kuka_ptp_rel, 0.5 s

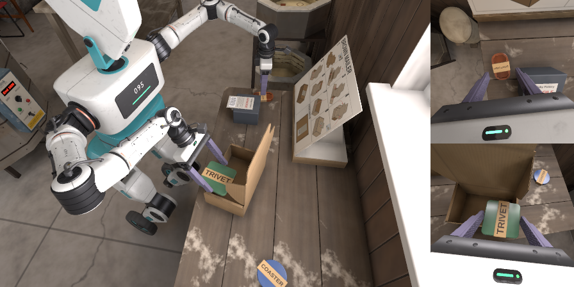R joints 110 31 -104 124 69 -80 96, 470 -91 884, 54 0 -84, 1 -100 1, 104. L joints 122 72 -126 95 99 -84 41, 437 451 835, 0 0 -100, 37 -93 0, 75. Torso joints 248. Base. Camera 721 -473 1634, -33 52 -79, 89 45 -7

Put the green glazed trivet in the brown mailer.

R: PTP_REL {A1 -6.95, A2 -11.23, A3 -2.22, A4 -13.85, A5 -5.25, A6 3.34, A7 -0.05}
R: GRIP(94.5)
L: PTP_REL {A1 -0.03, A2 -0.01, A3 0.00, A4 -0.07, A5 0.00, A6 0.02, A7 -0.06}
